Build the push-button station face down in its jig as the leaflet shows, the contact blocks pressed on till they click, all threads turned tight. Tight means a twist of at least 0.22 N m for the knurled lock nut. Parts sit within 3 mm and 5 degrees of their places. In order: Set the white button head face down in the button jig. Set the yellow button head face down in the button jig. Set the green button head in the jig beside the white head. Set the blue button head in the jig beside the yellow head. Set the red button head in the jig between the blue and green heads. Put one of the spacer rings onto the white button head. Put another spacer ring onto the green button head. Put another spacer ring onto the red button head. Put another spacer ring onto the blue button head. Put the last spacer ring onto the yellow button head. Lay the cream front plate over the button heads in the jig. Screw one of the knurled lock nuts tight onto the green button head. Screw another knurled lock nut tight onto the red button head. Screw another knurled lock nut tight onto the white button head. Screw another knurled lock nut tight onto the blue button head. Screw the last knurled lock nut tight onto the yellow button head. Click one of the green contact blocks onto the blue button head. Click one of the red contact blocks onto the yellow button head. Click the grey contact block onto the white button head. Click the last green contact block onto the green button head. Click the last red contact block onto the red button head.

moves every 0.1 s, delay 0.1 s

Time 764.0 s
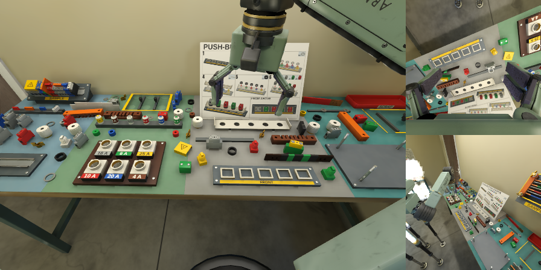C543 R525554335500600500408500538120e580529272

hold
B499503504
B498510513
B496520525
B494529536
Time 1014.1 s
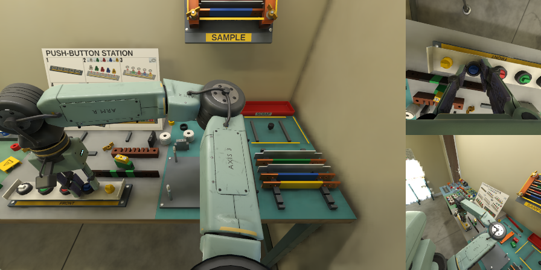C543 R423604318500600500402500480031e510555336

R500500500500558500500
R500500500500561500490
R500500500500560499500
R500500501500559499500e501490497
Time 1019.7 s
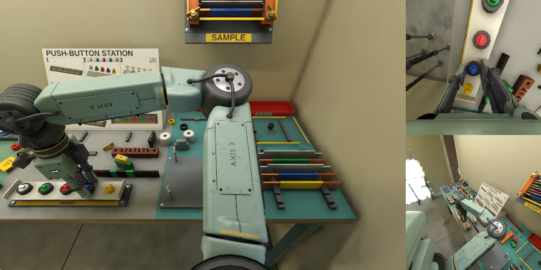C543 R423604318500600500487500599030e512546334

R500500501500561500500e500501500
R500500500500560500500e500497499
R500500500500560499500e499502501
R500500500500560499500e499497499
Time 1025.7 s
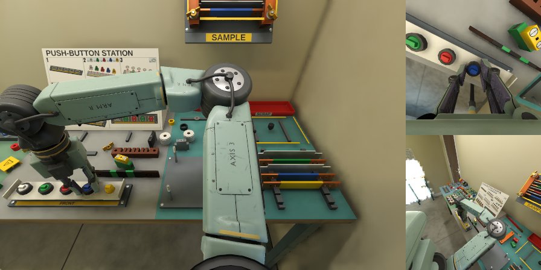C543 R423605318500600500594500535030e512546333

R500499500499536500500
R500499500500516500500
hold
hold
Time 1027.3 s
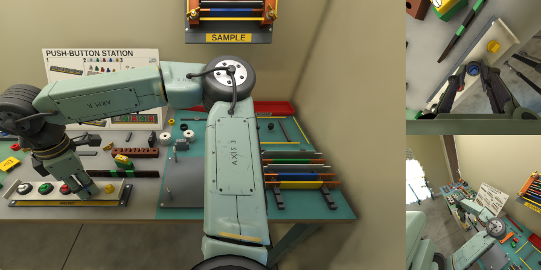C543 R423605318499600500563500422031e512541332

hold
R500499500500501500510
R500499500500501500505
hold
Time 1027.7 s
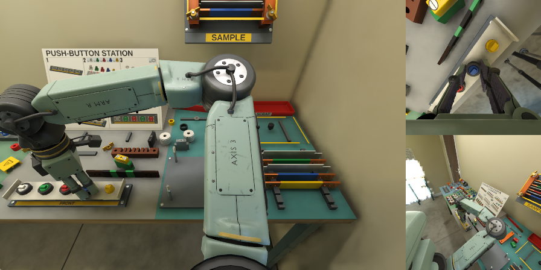C543 R423604318500600500559500419031e512541331

hold
R500497500e499503501
R500491500e499505502
R501481501e499507503
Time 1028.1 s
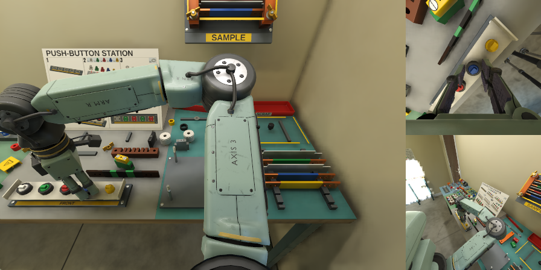C543 R423604318500600500559500419035e512541331

R503471503500499499500e501501501
R511467512501495499508e508496498
R522470526502490498500e519495496
R533479539502485498500e528501497
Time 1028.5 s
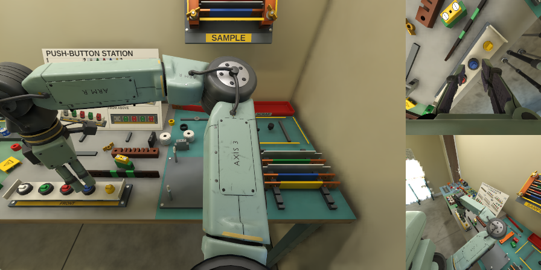C543 R424594320500600501561500421036e514542332

R539488546502482497500e533507498
R541495548503481497500e533510498
R542499549504481497500e533512497
R543500550504481497500
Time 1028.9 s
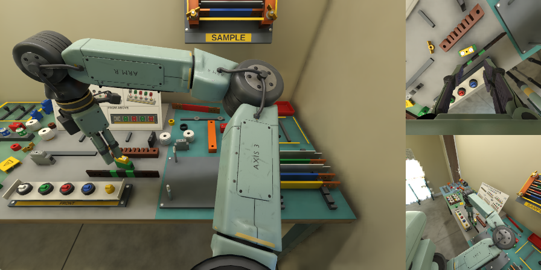C543 R439587337503600504577500437043e526544330

R542500549504481497500
R542499550505481498500
R541499550505480499500
R541501550505480499500e527498487
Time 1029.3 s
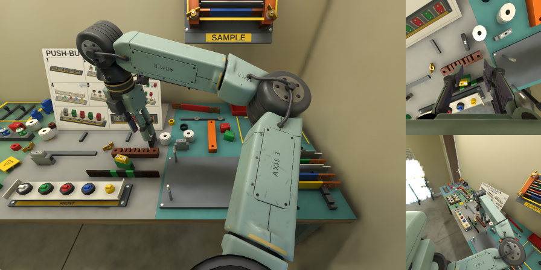C543 R457587357504599510591500460043e539548328

R541502549505481499500e525497487
R539504546505482499500
R534507540504484499500
R526510532504488499500
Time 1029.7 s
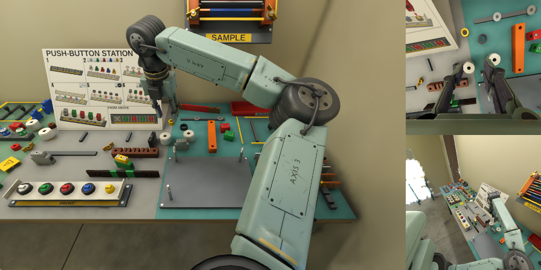C543 R472587374502599516598500482043e549549324

R517508521503492500500
R509505511502495500500
R504503506
hold
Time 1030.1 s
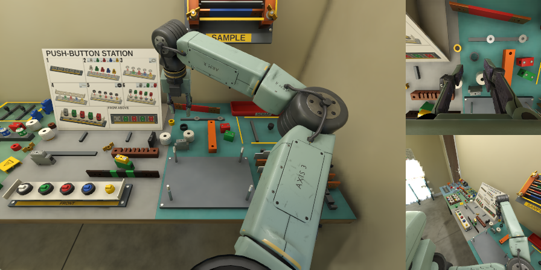C543 R482591386500598520600500499043e553553322

hold
R500500500
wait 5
R500501500
hold
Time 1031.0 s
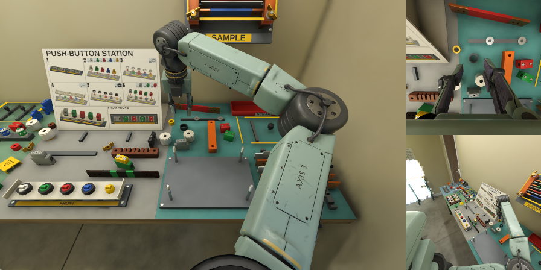C543 R482591387500598521600500499043e553553322

hold
hold
R500506501500497500497
R500514502500494500500
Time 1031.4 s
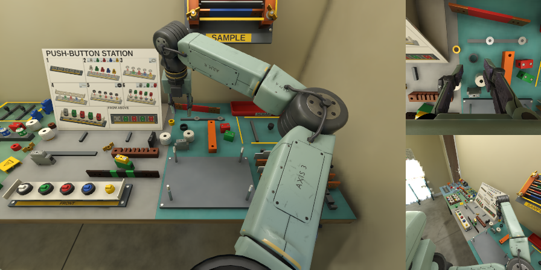C543 R482591387500598521600500499043e553553322

R501528505500493500500
R501537507500493500500
R501539507500495500500
R500533506
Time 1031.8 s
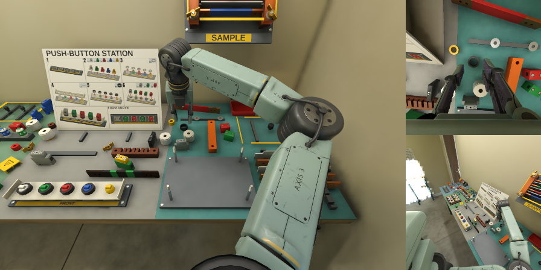C543 R483603389498598520600500509040e555558323

R499523505
R499516503500500500483
R500509502
hold
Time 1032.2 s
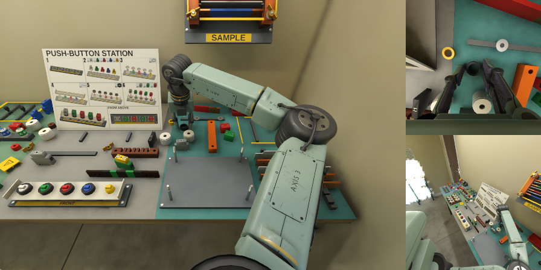C543 R482612390498598520599500510038e555564324

hold
R500500500
hold
hold
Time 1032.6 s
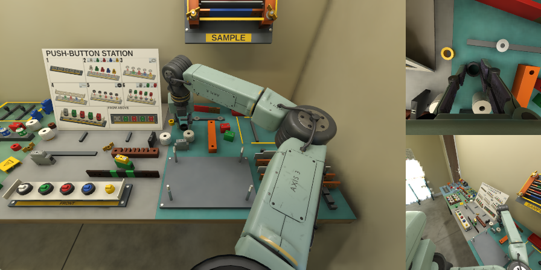C543 R482613391498598521599500510030e555564324

R500500500500500500490
hold
hold
R500494500
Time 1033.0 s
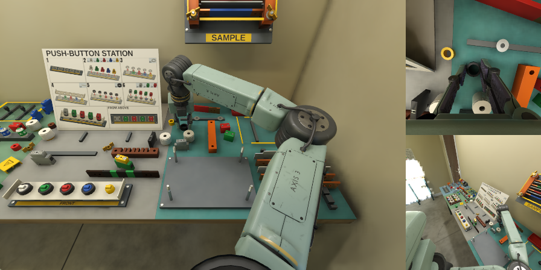C543 R482613391498598521599500510030e555564324

R500486500
R500473500
R499462499
R497457496500498500500e495483499
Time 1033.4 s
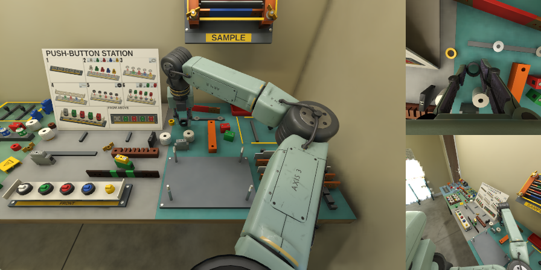C543 R482605391498598521599500510030e555561324

R494456490500494500500
R485465476500486500500
R476475462500478500500
R470486451500472500500
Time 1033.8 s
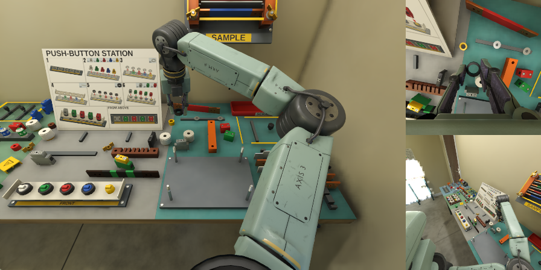C543 R478589384495598521597500523030e553554323

R468494447499469500500
R468499445499468500500
R466500443499467500500e495509506
R467500444499468501500
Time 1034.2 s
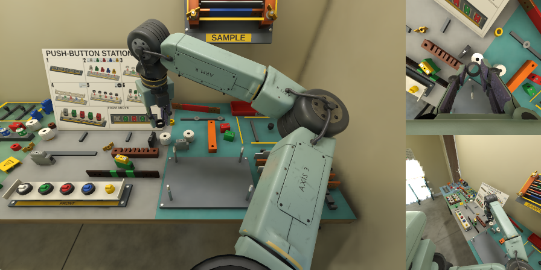C543 R467587365489598518582499557030e554553322

R467501446499469501500
R467501446499468500500
R467502444499468500500
R467505445499468500500
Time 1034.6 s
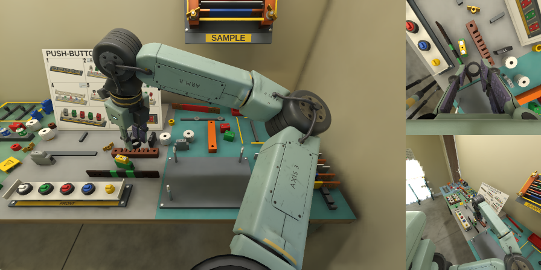C543 R451587340482598510544499590030e549556326

R469510448499470500500e471510515
R474518457499475500500e474515514
R482524469499482501500
R490524483499490501500
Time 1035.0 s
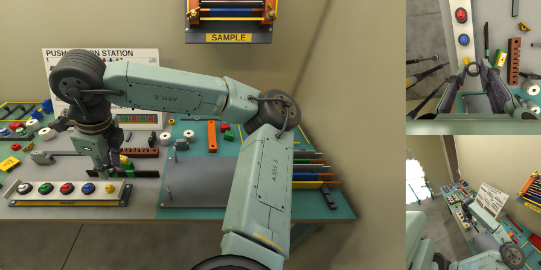C543 R440592321480598502506499600030e538559331

R496518494
R499511499
R500506500500500500500
hold
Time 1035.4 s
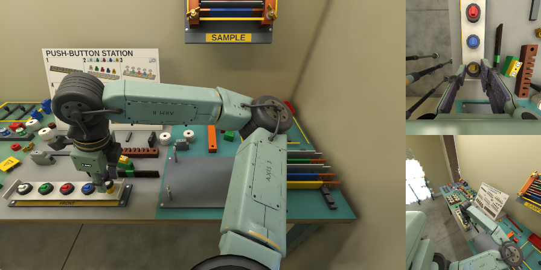C543 R438598318479598500501500600030e536563333

hold
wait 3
R500503500
R499506499
R499509499
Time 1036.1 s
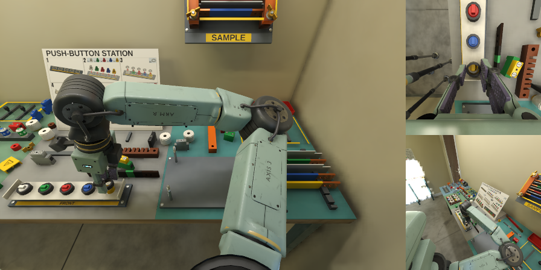C543 R438599318479598500501500600030e536564333

R500509500
R500509501
R500507500
R500504500
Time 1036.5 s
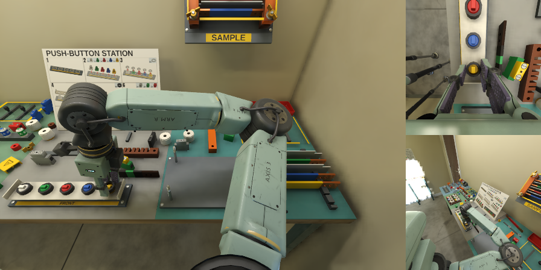C543 R438603318479598500501500600030e537565333

hold
hold
R500501500500500500510
R500501500500500500508
hold
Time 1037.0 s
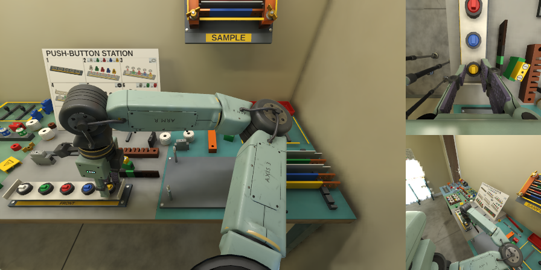C543 R438604318479598500501500600030e537566333

hold
R500497500
R500491500
R500488500500497500500
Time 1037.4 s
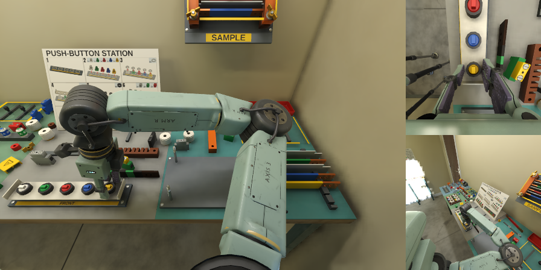C543 R438603318479598500501500600038e537566333

R500488500500492499500
R500493500500482499500
R500496500500471498500
R500500499501460497500
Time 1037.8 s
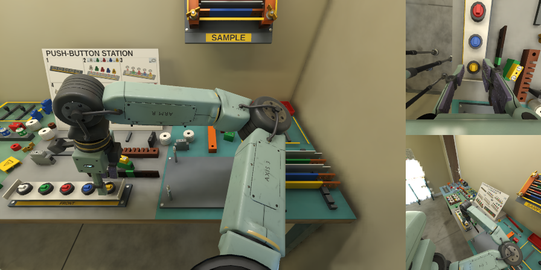C543 R438599318480598498488500599038e535565334

R500500499502452497500e485501504
R500500499502446497500e487489502
R500500500502445498500e488481500
R500500500503445499500e489478499
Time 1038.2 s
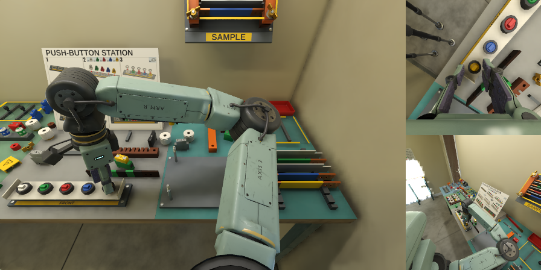C543 R438598317489599489431500573038e530565335

R500500500504445499500e490476498
R500500500504445500500e489482499
R500500501504444500500e491483498
R500500501504445501500e492490499
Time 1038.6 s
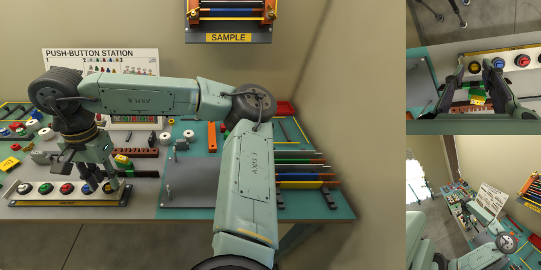C543 R438599317498599489401500514038e526557335

R500500501504445502500e495490498
R499500500503445503500e497498500
R499500500502445503500e500496499
R499500500502448503500e502498499
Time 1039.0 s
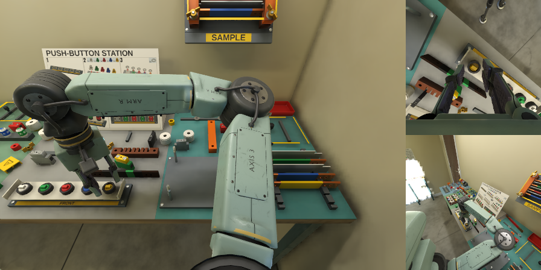C543 R438599318503600496426500433038e524553334

R500500501502455503500
R500502500501464502500
R500506500500475501500
R499509500500486501500
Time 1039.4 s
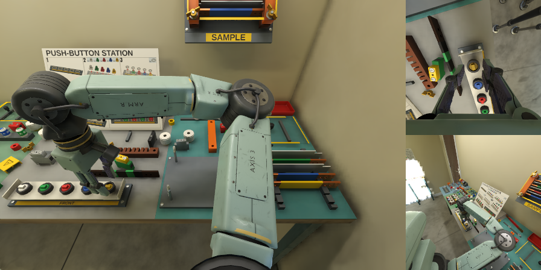C543 R437599318501600500482500402038e524555335

R500511500
R500510500500499500485
hold
hold
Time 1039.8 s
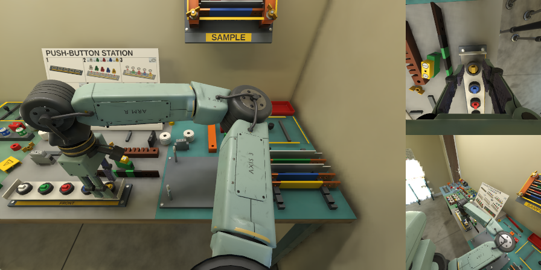C543 R437603318500600500494500400038e524559335

hold
hold
hold
hold
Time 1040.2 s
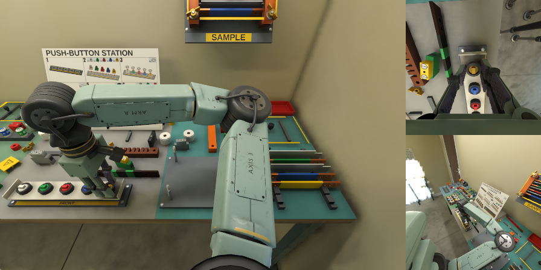C543 R437603318500600500494500400030e524559335

R500499500500500500490
hold
hold
hold
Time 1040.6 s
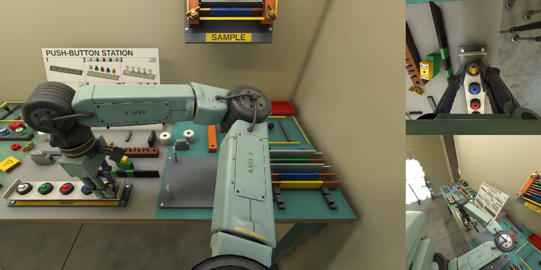C543 R437603318500600500494500400030e524559335

hold
hold
R500500500500523500500
R500501500500546500500
R500500500500558500500
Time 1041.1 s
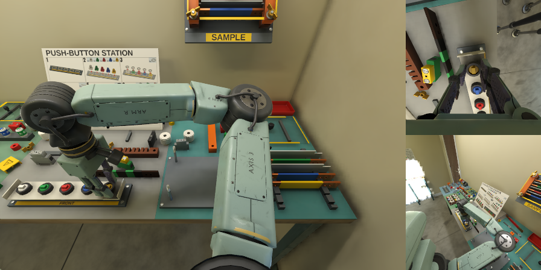C543 R437603318500600500473500404030e524558335

R500500500500558500500
R500500500500560500500
R500500501500559500500
R500500501500559499500e501488496
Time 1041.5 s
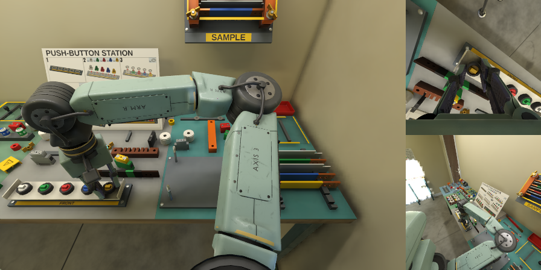C543 R437603318500600500411500454030e526550333

R500500501501559499500e500491497
R500500501501559499500e500497499
R500500501501560500500e501498499
R500500501500560500500e500502501
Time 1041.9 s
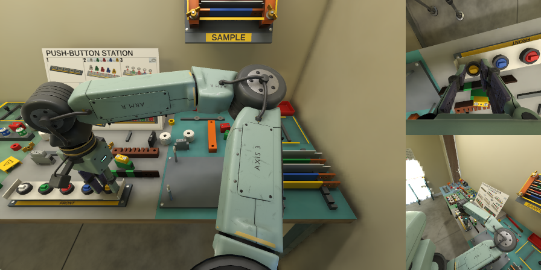C543 R437603318500600500406500534030e527545331

R500500501500559499500e500499500
R501500501501559499500e499502501
R501500501501559499500e500500500
R501500501500559499500e500500500
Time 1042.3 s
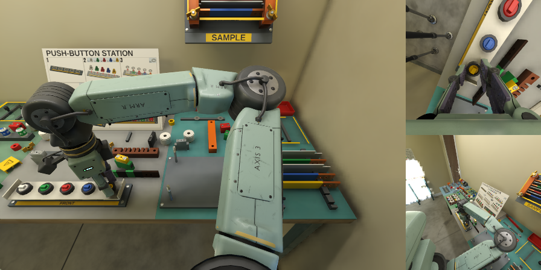C543 R437604318500600500463500593030e527546331

R501500500500555499500e499500500
R501500500500537499500
hold
hold
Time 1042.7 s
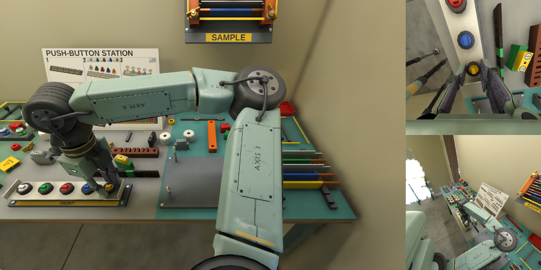C543 R437604318499600500525500597030e527546331

hold
R501500500500500499510
R501500500500500499505
hold
R500500500500499500500
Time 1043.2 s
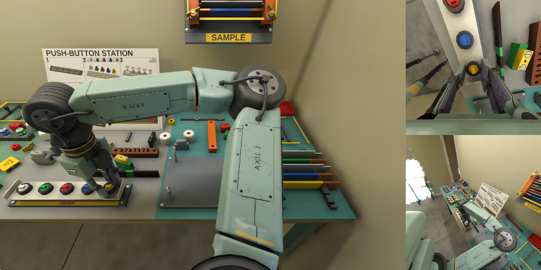C543 R437604318500600500525500597034e527546331

R500499500500487500500
R500496499500466500500
R500494499500449501500
R500493500500443501500
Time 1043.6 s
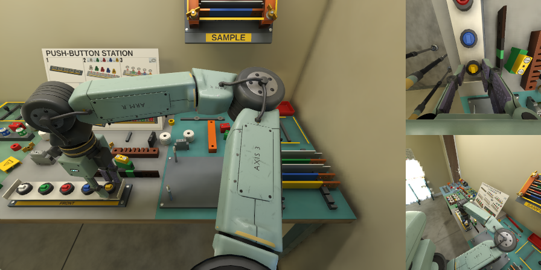C543 R437603318500600500505500600035e526548332

R500494500500442500500
R500497500500441500500e495514505
R500500500500441500500e498506502
R500500500500442500500e500499500
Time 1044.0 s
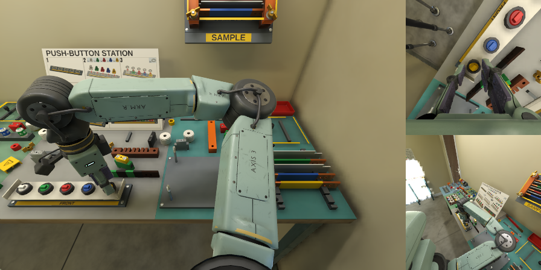C543 R437601318500600500431500572035e525555334

R500500500500442500500e500496499
R500500500500442500500
R500502500500442501500e501499499
R500504500500441501500
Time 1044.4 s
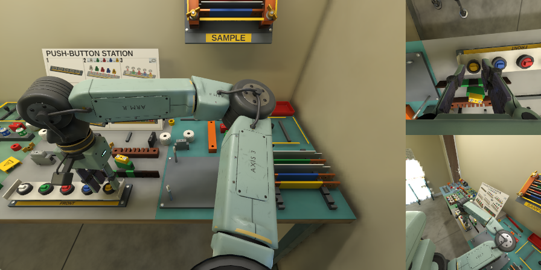C543 R437601318500600500400500500035e525555335

R500506501500442500500e500504501
R499507500500442500500e499503501
R500506500500452500500e500500500
R500503500500472500500e500504501
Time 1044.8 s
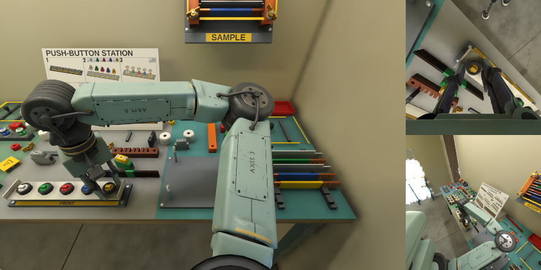C543 R437603318500600500432500426035e525556335

R500501500500490500488
R500500500500501500500
R500500500500517500500
R501500500500537500500
